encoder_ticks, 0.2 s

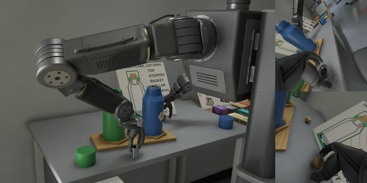R joints 69 52 -107 96 41 -27 46, 521 -200 35, 1 0 -100, 87 49 1, 58, tips 12 4 104, 20 74 105, 5 74 106, -8 34 56, -18 33 50. L joints 74 63 -125 128 32 -24 25, 315 144 50, 0 0 -100, -37 93 0, 60, tips 13 -3 105, 20 -75 105, 5 -75 105, -8 -34 56, -18 -33 50. Torso joints 753. Base. Camera -402 738 501, 74 -62 -26, -63 -77 3
2838,2635,827,3140,2512,1741,2567,58,12,4,104,20,74,105,5,74,106,-8,34,56,-18,33,50,2890,2760,631,3504,2413,1778,2332,60,13,-3,105,20,-75,105,5,-75,105,-8,-34,56,-18,-33,50,753,0,0,2048

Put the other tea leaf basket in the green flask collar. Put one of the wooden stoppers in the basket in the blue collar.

2836,2632,827,3135,2513,1744,2566,44,12,13,104,20,66,105,5,66,106,-8,34,56,-17,33,50,2885,2759,633,3502,2409,1779,2334,48,13,-11,105,20,-66,105,5,-67,105,-8,-34,55,-18,-33,51,753,0,0,2048
